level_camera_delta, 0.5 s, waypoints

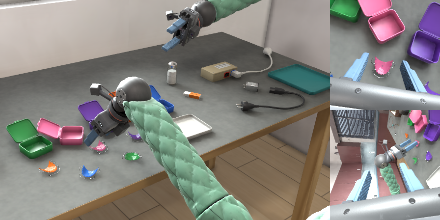R 38 435 1301, -55 18 -82, -16 94 32, 58. L -148 649 1062, -48 81 34, 58 0 82, 65. Camera 1472, 3 46 89, 100 -6 0

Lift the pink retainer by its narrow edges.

R500500500 L498526502499499501497
